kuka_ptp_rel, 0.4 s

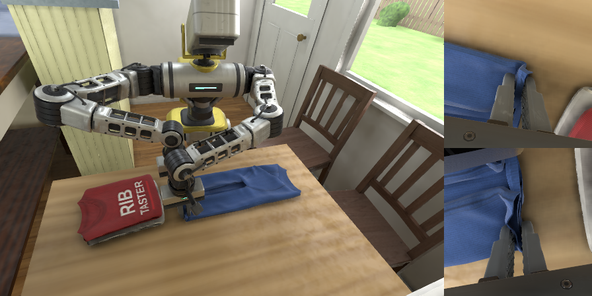R joints 101 41 -109 127 -92 72 -102, 335 -114 796, 3 6 -100, 14 -99 -5, 10. L joints 91 -11 -100 60 98 -86 -103, 446 -103 795, -4 5 -100, 13 -99 -5, 10. Torso joints 284. Base. Camera 857 -126 1395, -74 21 -64, 20 98 9

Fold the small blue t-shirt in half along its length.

R: PTP_REL {A1 -0.18, A2 -0.89, A3 0.31, A4 -0.49, A5 0.53, A6 0.10, A7 0.36}
R: GRIP(6.3)
L: PTP_REL {A1 0.16, A2 1.12, A3 0.00, A4 1.80, A5 -0.35, A6 0.32, A7 0.70}
L: GRIP(6.7)
